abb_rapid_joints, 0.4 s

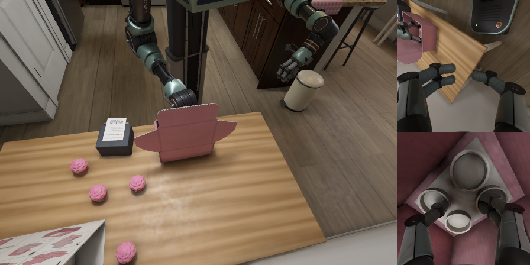R joints -29 1 112 1 -83 -32, 252 -240 804, 0 0 -100, 84 54 0, 53, tips 0 -35 146, 12 35 146, -12 34 146. L joints -25 46 125 73 -77 -69, 303 222 976, 1 -58 -82, -1 82 -58, 26, tips 0 22 129, 12 -21 130, -12 -21 130. Torso joints 851. Base. Camera 650 -478 1506, -46 37 -81, 55 83 6
T_ROB_R: MoveAbsJ [-28.8,0.7,112.0,0.5,-83.2,-32.4], vmax, fine, tool0;
T_ROB_R: g_MoveTo 53.0;
T_ROB_R: Set_thumb [0.0,-35.3,145.5];
T_ROB_R: Set_index [11.5,35.0,146.5];
T_ROB_R: Set_middle [-11.5,34.5,146.4];
T_ROB_L: MoveAbsJ [-24.5,45.7,124.7,73.1,-77.0,-69.0], vmax, fine, tool0;
T_ROB_L: g_MoveTo 25.9;
T_ROB_L: Set_thumb [0.0,21.9,129.2];
T_ROB_L: Set_index [11.5,-21.0,130.1];
T_ROB_L: Set_middle [-11.5,-21.3,130.3];
Set_torso [850.7];
Set_base [0.0,0.0,0.0];

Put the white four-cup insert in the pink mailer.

T_ROB_R: MoveAbsJ [-28.7,0.9,111.8,0.7,-83.0,-32.3], vmax, fine, tool0;
T_ROB_R: g_MoveTo 74.0;
T_ROB_R: Set_thumb [0.0,-47.3,145.5];
T_ROB_R: Set_index [11.5,48.0,146.4];
T_ROB_R: Set_middle [-11.5,47.1,146.4];
T_ROB_L: MoveAbsJ [-24.5,45.7,124.7,73.1,-77.1,-68.9], vmax, fine, tool0;
T_ROB_L: g_MoveTo 26.0;
T_ROB_L: Set_thumb [0.0,22.5,129.5];
T_ROB_L: Set_index [11.5,-21.1,130.0];
T_ROB_L: Set_middle [-11.5,-21.3,130.2];
Set_base [0.0,-0.1,0.0];
